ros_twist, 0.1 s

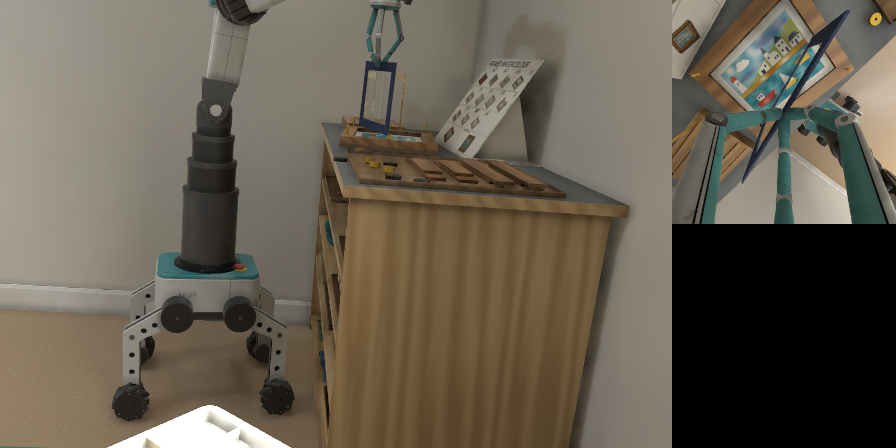R 440 -123 1025, 0 0 -100, -100 -4 0, 0, tips 0 -8 199, 5 3 199, -4 3 199. Base. Camera -105 -1951 1016, 24 94 -23, 97 -22 8

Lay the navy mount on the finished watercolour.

twist: {linear: {x: -0.001, y: 0.006, z: -0.031}, angular: {x: 0.00, y: 0.00, z: 0.00}}
gripper: {position: 0.008}
thumb: {thumb_x: 0.000, thumb_y: 0.000, thumb_z: 0.000}
index: {index_x: 0.000, index_y: 0.000, index_z: 0.000}
middle: {middle_x: 0.000, middle_y: 0.000, middle_z: 0.000}
cmd_vel: {linear: {x: 0.000, y: 0.000}, angular: {z: 0.00}}
